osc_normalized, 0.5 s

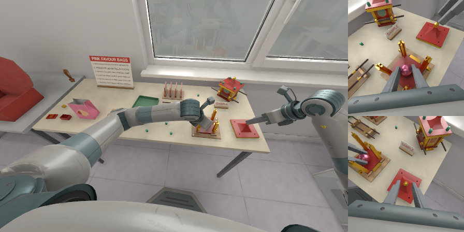R 553 -335 91, 40 23 -89, 49 -87 0, 40. L 541 -106 41, 43 -40 -81, -68 -73 0, 40. Base. Camera 131 10 569, 63 10 -77, 15 -99 0

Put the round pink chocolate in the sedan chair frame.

[0.000, 0.000, 0.000, 0.000, 0.000, 0.000, 0.37, 0.000, 0.002, -0.005, 0.000, 0.000, 0.000, 0.40, 0.000, 0.000, 0.000]
